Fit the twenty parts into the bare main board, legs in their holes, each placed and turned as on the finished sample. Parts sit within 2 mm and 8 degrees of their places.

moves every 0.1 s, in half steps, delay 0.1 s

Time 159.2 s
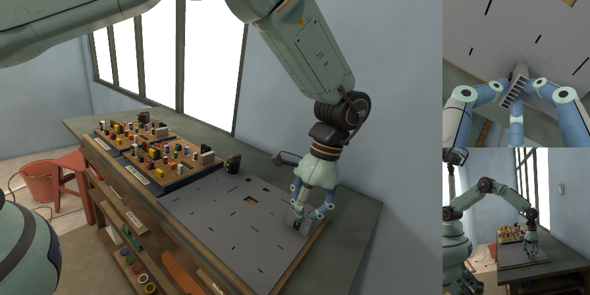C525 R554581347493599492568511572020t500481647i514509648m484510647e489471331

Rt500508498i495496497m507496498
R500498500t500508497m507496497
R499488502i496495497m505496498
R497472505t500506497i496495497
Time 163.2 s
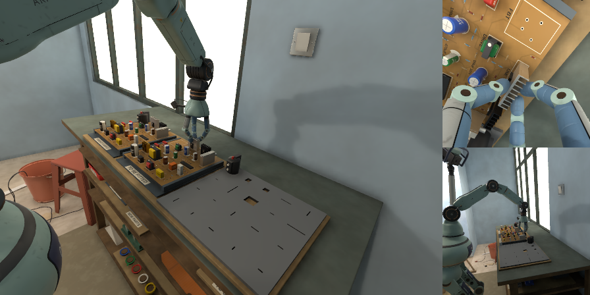C525 R480578438497600494569506572014t500482647i510508646m488508645e449468376

R500500500
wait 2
Rt500503499i499498499m501498499
Rt500499500i499500500m500499500
Rt500498500i502501500m498501500
Rt500496500i504502500m496502500
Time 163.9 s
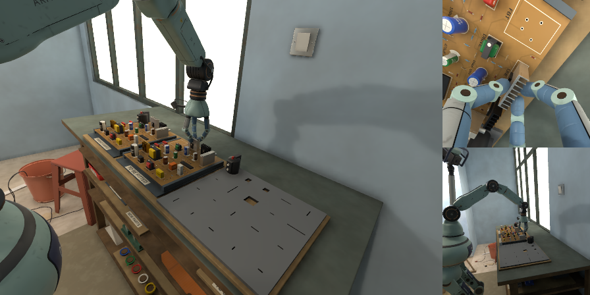C525 R480578438497600494569506572015t500482647i510509646m488509645e449468376

Rt500490499i513506500m489506500
Rt500479499i523511501m479511501
Rt500483500i520509501m482509501
hold
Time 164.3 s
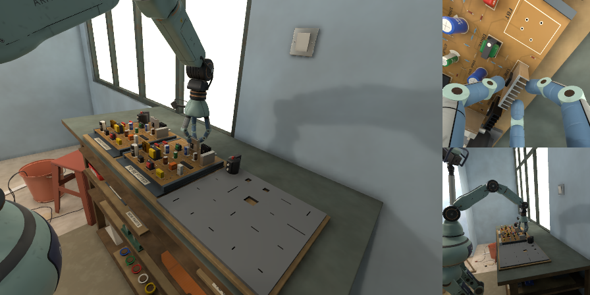C525 R480578438497600494569506572037t500471647i520514646m479514645e449468376

hold
hold
R503494499500498500500i501500500m499500500
R505482496500496500500
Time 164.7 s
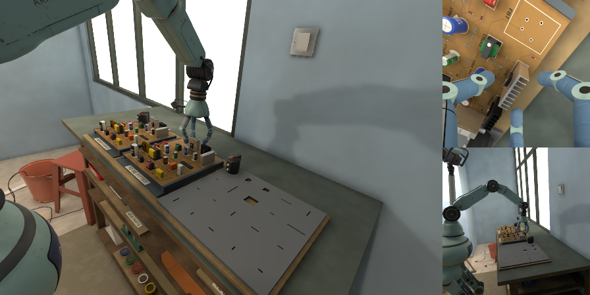C525 R480578438497600494569506572062t500461647i533520647m467520646e449468376

R517466485500486500500
R537450469502472501500
R558452452503454502500
R578470436503438502500
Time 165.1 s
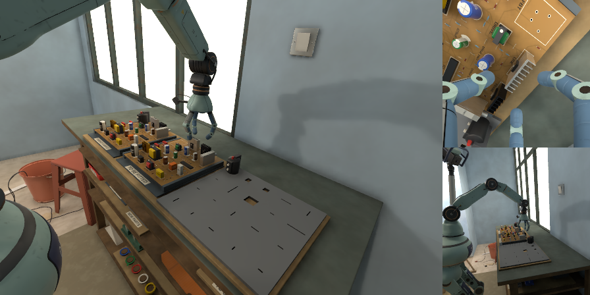C525 R484571434498600494560506580062t500460647i534520647m467519646e450463372

R589488427504428501500
R595496421504424501500
R590504425504426501500
R579512435503434499500
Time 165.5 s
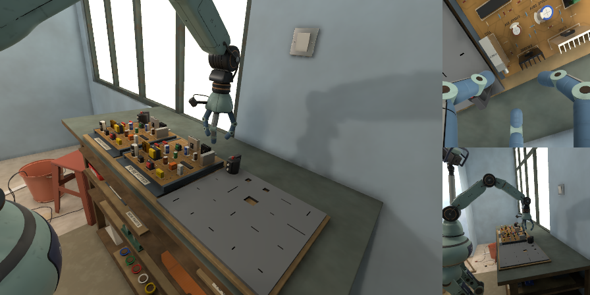C525 R503567419499600497513503599062t500460647i534520647m467519646e458458362

R560518449503450499500
R539524466501468498500
R521520483501482498500
R508510496
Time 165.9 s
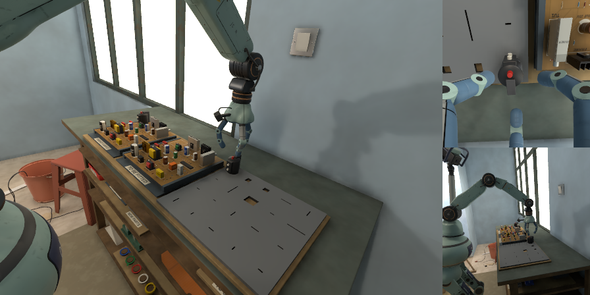C525 R516571408499600500475500597062t500460647i534520647m467519646e465459357

hold
R500500500
hold
R500506500t500502499i498499499m501499500
R500516500
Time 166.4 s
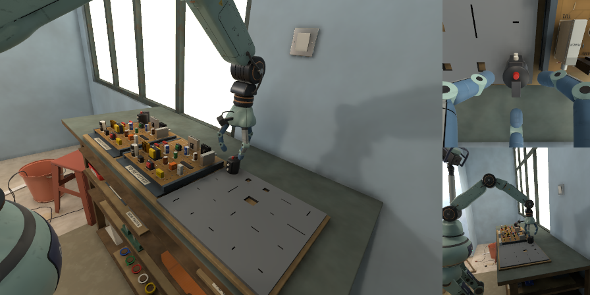C525 R517572407499600500472500596062t500460647i534520647m467519646e466460357

R500528500t500501500i499499500
R500536500t500501500i499499500
R500536500m501500500
R500526500m501499500
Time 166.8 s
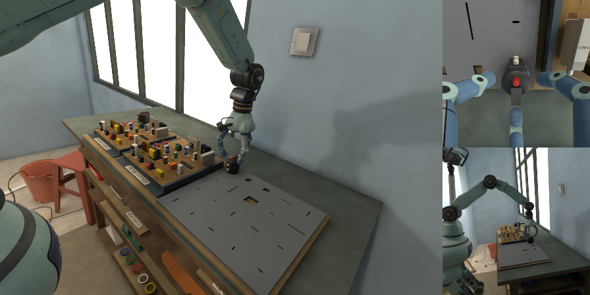C525 R517578407499600500472500596059t500462646i532519646m467519646e467463358

R500516500t500501500i499499500m502499500
R500506500m501499500
hold
Rt500502500i498499500m502499500
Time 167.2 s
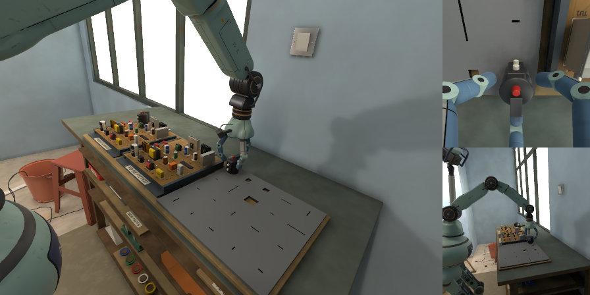C525 R517581407499600500472500596057t500463646i531518646m469518646e468465359

Rt500501500i499500500
Rt500504500i497498500m504498500
Rt500504501i497498501
Ri497498501m503498501
Rt500505500i496498500m503498500
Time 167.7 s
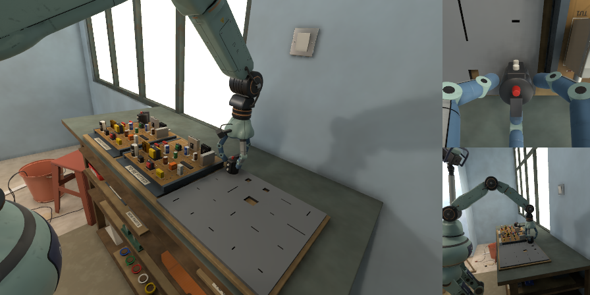C525 R517581407499600500472500596049t500468647i528516646m472516646e468465359

Rt500506500i495498500m504498500
Rt500506500i495497500m505498500
Rt500503499i497498499m503498499
Rt500507497i491494496m509494496
Rt500512495i484491493m515490493
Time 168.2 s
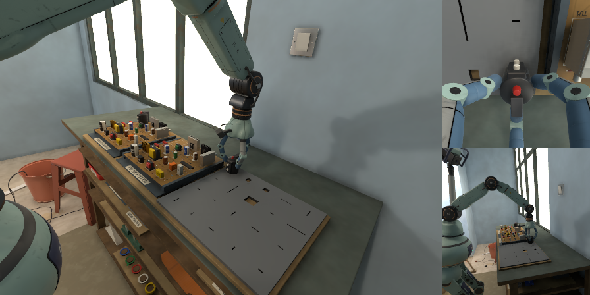C525 R517581407499600500472500596043t500471647i525515647m475515647e468465359

Rt500514494i483490492m517490492
R500492500t500513495m516491493
R500480500
R491458506
R478432515
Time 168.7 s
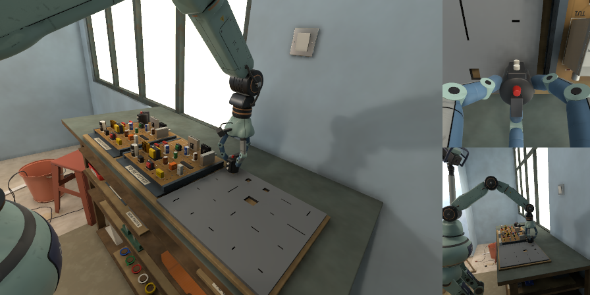C525 R518580407499600500472500596041t500472646i525515646m475514646e468464359

R460420528
R439424546
R421442561
R412468569
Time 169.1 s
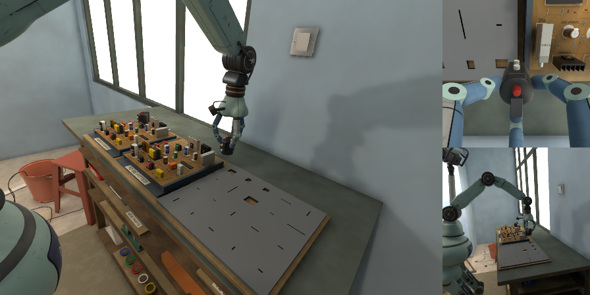C525 R509564413500600500472500596041t500472646i525515646m475514646e460455358

R405486571
R404494573500498500500
R404498573
R405500571
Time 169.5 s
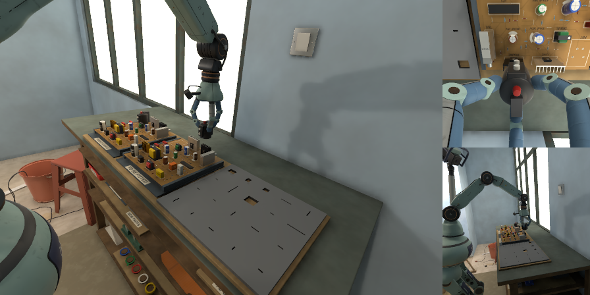C525 R489560429500600499472501596041t500472646i525515646m475514646e450453364

R411508566
R423522559
R440540547
R461560530
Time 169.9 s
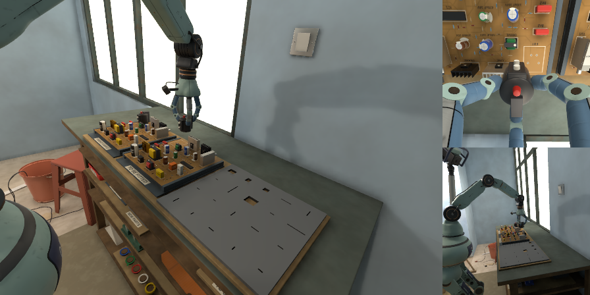C525 R469562443500600499472501596041t500472646i525515646m475514646e441457372

R478562515
R493546503
R500524500
R500508500
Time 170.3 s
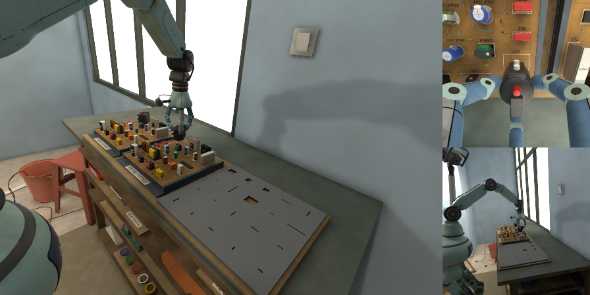C525 R464574447500600499472501596041t500472646i525515646m475514646e440465378

R500500500
Ri485489492m516492493
hold
R501500498
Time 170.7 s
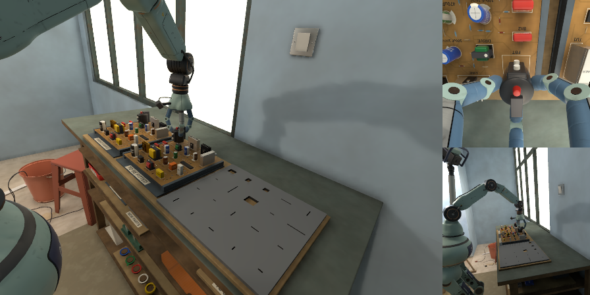C525 R464575447500600499472500596041t500472646i525515646m475514646e440465378

R501502498499502502500
R500504500
R502506501
R502506501
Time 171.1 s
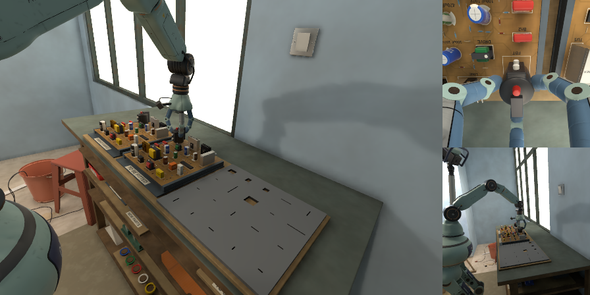C525 R464576447499600499472501596041t500472646i525514646m476515646e441466378

R500506500
R500506500
R500506500i483490493m515490494
hold
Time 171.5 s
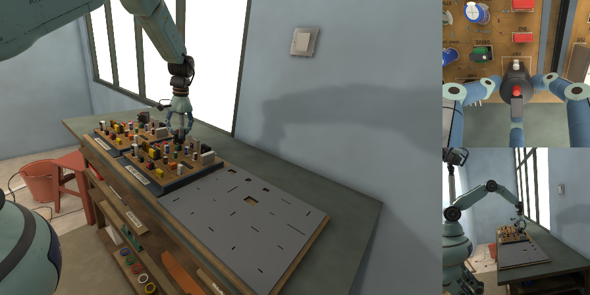C525 R464578447499600499472501596041t500472646i525514646m476515646e441467379

hold
R500502500t500510496i487492495m511493495
Rt500503499i496497499m504498499
Rt500499500i501500500m499501500
Rt500497500i503501500m497502500
Rt500495500i504502500m496503500
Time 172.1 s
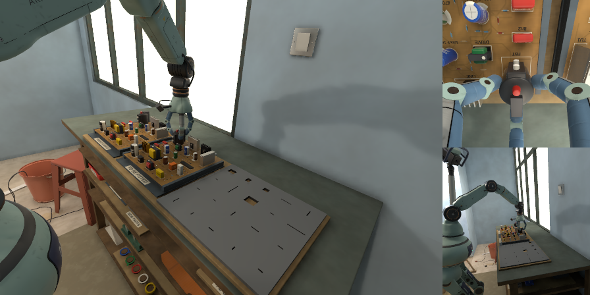C525 R464578447499600499472501596043t500471646i526515646m475515646e441467379

Rt500482500i515509500m485509500
Rt500473500i524514500m476513500
Rt500465500i531518500m469517500
Rt500464499i529517500m467519500
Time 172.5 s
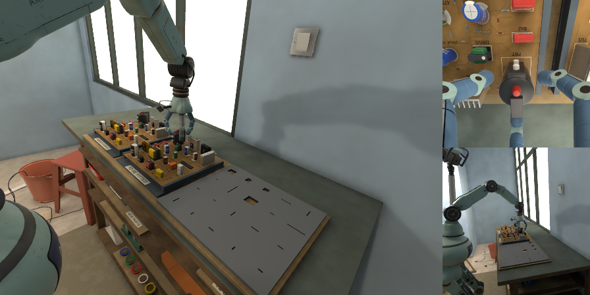C525 R464578447499600499472501596074t500454647i539522647m462522647e441467379

Rt500478501i520512500
Rt500488500i513508499
Rt500496499
Rt500497499m499500500
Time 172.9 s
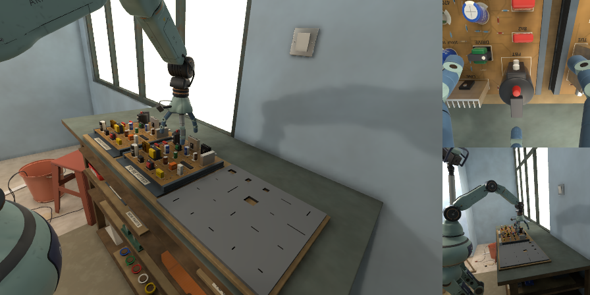C525 R464578447499600499472501596142t500420647i569539647m430541647e441467379

Rt500499499
hold
hold
R501498498
R499486497
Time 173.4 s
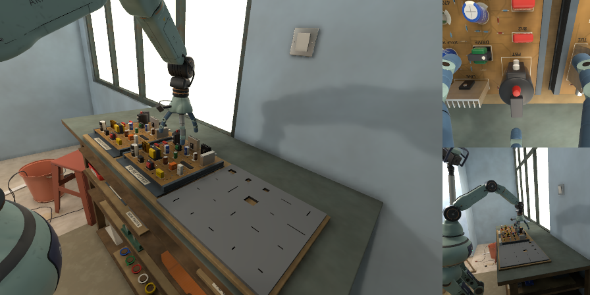C525 R464578447499600499472501596142t500418646i572541646m429541647e441467379

R499472494
R495446478499500502500
R491422456497500505500
R486406431494498506500
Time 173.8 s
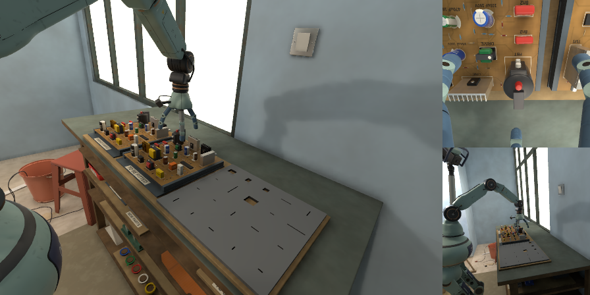C525 R463572445499600499472501596142t500418646i572541646m429541647e440462376

R481404409491498506500
R478424395490500508500
R478450392490500508500
R480476400490500508500
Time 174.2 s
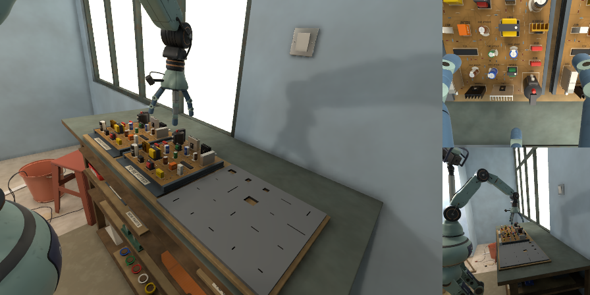C525 R460553427494600495472504596142t500418646i572541646m429541647e437444361

R483492417490500508500
R487498443
R493500467495500504500
R498502484
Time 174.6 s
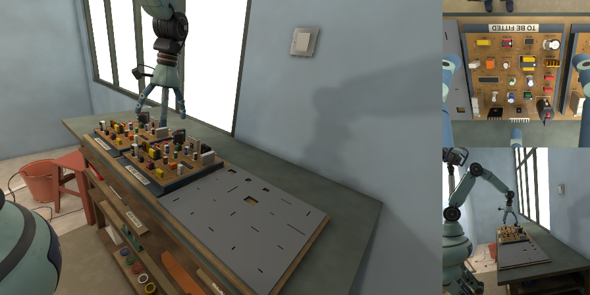C525 R456549409490599489471507596142t500418646i572541646m429541647e435436351

hold
R500500500
hold
hold
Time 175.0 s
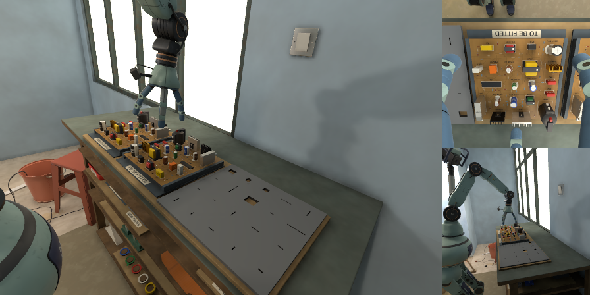C525 R456549407489599488471508595142t500418646i572541646m429541647e435435350

hold
hold
hold
hold
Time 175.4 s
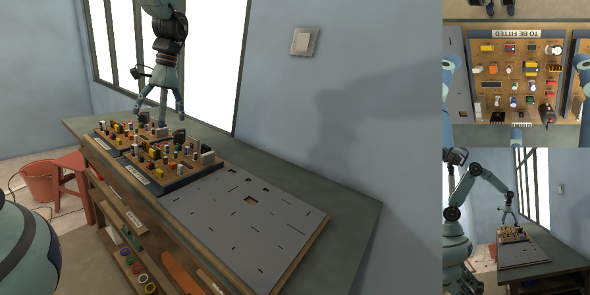C525 R456549407489599488471508595142t500418646i572541646m429541647e435435350

hold
hold
hold
hold
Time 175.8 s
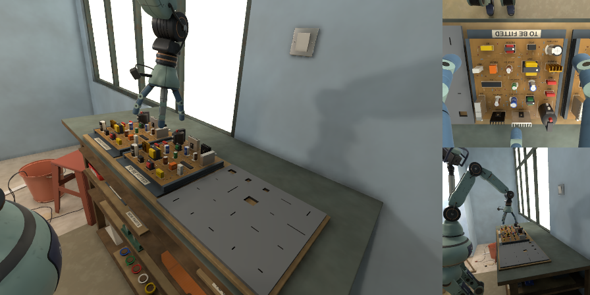C525 R456549407489599488471508595142t500418646i572541646m429541647e435435350

done
